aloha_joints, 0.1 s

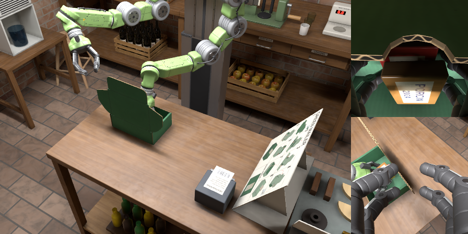R joints 19 0 85 26 90 -122 73, 605 -188 296, 34 66 -67, 82 -55 -13, 27, tips 18 -21 147, 18 22 147, -18 22 147, -18 -22 146. L joints -29 -11 49 58 15 -89 -34, 533 -2 24, 39 -1 -92, 0 100 -1, 77, tips 18 48 146, 18 -45 145, -18 -37 146, -18 38 146. Torso joints 772. Base. Camera 1394 730 1071, -63 -39 -67, -52 85 -1
[-0.505, -0.190, 0.849, 1.005, 0.269, -1.558, -0.589, 0.61, 0.018, 0.048, 0.146, 0.018, -0.045, 0.145, -0.018, -0.037, 0.146, -0.018, 0.038, 0.146, 0.339, 0.001, 1.476, 0.456, 1.572, -2.128, 1.268, 0.21, 0.018, -0.021, 0.147, 0.018, 0.022, 0.147, -0.018, 0.022, 0.147, -0.018, -0.022, 0.146, 0.772, 0.000, 0.000, 0.000]

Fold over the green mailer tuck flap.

[-0.502, -0.185, 0.828, 0.995, 0.253, -1.529, -0.598, 0.64, 0.018, 0.048, 0.147, 0.018, -0.048, 0.146, -0.018, -0.048, 0.146, -0.018, 0.048, 0.147, 0.324, 0.135, 1.408, 0.276, 1.674, -2.166, 1.618, 0.22, 0.018, -0.022, 0.147, 0.018, 0.022, 0.147, -0.018, 0.022, 0.147, -0.018, -0.022, 0.147, 0.767, 0.000, 0.000, 0.000]
